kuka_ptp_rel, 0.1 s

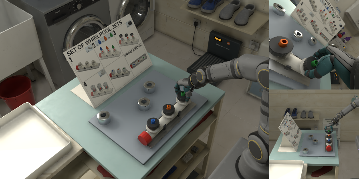R joints 27 6 10 127 11 10 -15, 461 -102 940, -1 1 -100, 97 -22 -1, 44, tips 13 11 105, 18 67 105, 3 68 105. Torso joints 540. Base. Camera -15 642 1849, 51 -49 -70, -73 -68 -6

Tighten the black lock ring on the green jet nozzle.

PTP_REL {A1 -9.76, A2 0.16, A3 -8.53, A4 0.12, A5 -11.42, A6 1.19, A7 16.01}
GRIP(29.6)
